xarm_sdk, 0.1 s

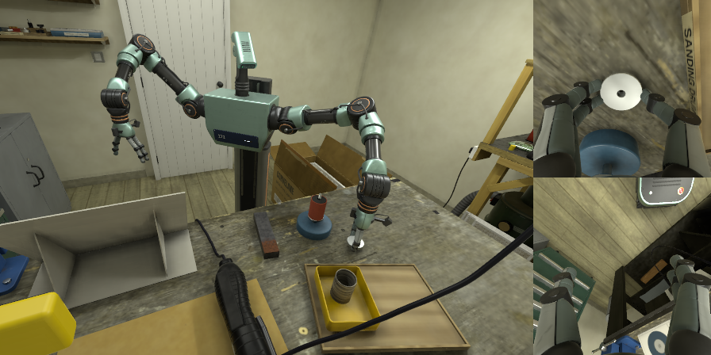R 411 -361 146, 0 0 -100, 0 100 0, 126, tips 0 -75 146, 12 74 147, -12 74 147. L 445 590 20, -1 0 -100, 100 -10 -1, 49, tips 0 33 145, 12 -34 147, -12 -32 146. Base. Camera 1131 443 636, -82 -23 -52, -30 95 6
right.set_servo_cartesian([411.0, -360.7, 146.0, -180.0, -0.1, -180.0])
right.set_gripper_position(850)
right.move_thumb(0.0, -74.9, 145.6)
right.move_index(11.5, 73.6, 146.7)
right.move_middle(-11.5, 73.6, 146.7)
left.set_servo_cartesian([445.2, 590.5, 19.9, -179.7, 0.2, 84.5])
left.set_gripper_position(331)
left.move_thumb(0.0, 33.1, 144.9)
left.move_index(11.5, -33.9, 146.7)
left.move_middle(-11.5, -32.2, 146.3)
base.move(0.0, 0.0, 0.0)

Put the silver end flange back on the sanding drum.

right.set_servo_cartesian([410.9, -360.8, 146.0, -180.0, -0.1, -180.0])
left.set_servo_cartesian([445.1, 589.5, 38.9, -179.6, 0.2, 84.8])
left.set_gripper_position(231)
left.move_thumb(0.0, 17.9, 141.2)
left.move_index(11.5, -21.0, 144.7)
left.move_middle(-11.5, -20.4, 144.3)
